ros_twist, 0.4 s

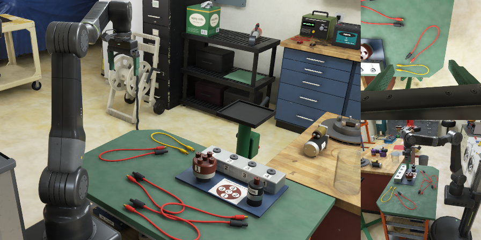R 518 210 408, 0 0 -100, -13 99 0, 110. Base. Camera -503 -879 904, 71 56 -43, 63 -78 2

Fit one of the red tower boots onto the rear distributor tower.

twist: {linear: {x: 0.054, y: -0.010, z: -0.115}, angular: {x: -0.21, y: 0.04, z: 0.41}}
gripper: {position: 0.078}
cmd_vel: {linear: {x: 0.000, y: 0.000}, angular: {z: -0.002}}
